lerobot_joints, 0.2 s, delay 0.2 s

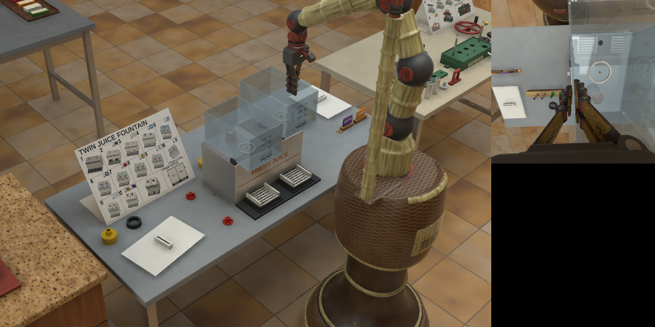R joints -6 -9 26 105 1 57 5, 474 52 355, 0 1 -100, -1 100 1, 3. Torso joints 192. Base. Camera -990 1608 1616, 59 -53 -61, -66 -75 1
{"j1.pos": -6.2, "j2.pos": -8.9, "j3.pos": 26.4, "j4.pos": 105.5, "j5.pos": 0.7, "j6.pos": 56.7, "j7.pos": 5.0, "grip.pos": 2, "t1.pos": 191.6, "forward.pos": 0.0, "left.pos": 0.0, "turn_left.pos": 0.0}

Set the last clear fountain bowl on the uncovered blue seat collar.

{"j1.pos": -4.8, "j2.pos": -8.5, "j3.pos": 27.3, "j4.pos": 106.0, "j5.pos": 3.3, "j6.pos": 54.9, "j7.pos": 2.7, "grip.pos": 0, "t1.pos": 191.7, "forward.pos": -0.1, "left.pos": 0.0, "turn_left.pos": 0.0}
